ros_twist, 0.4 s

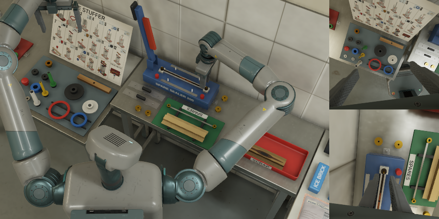R 605 -331 931, 2 3 -100, -87 50 0, 26. L 681 230 1193, 0 0 -100, 0 -100 0, 128. Base. Camera -488 -181 2447, 53 1 -85, 0 -100 -2

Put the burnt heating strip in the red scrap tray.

right_twist: {linear: {x: -0.002, y: -0.003, z: -0.046}, angular: {x: 0.00, y: 0.00, z: 0.00}}
right_gripper: {position: 0.026}
left_twist: {linear: {x: 0.001, y: 0.000, z: -0.001}, angular: {x: 0.00, y: 0.00, z: 0.00}}
left_gripper: {position: 0.128}
cmd_vel: {linear: {x: 0.000, y: 0.000}, angular: {z: 0.000}}
